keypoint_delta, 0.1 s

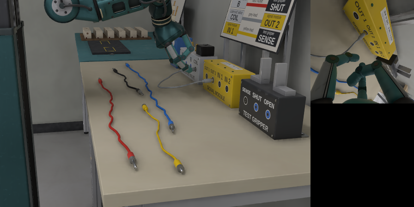R 109 222 1125, 58 80 -11, 45 -44 -78, 23, tips 0 -17 145, -19 -11 99, -18 10 152. Base. Camera 1145, 0 29 96, 100 -1 0

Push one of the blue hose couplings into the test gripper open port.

R495500489501497467483500469t500500500i500500500m500500500
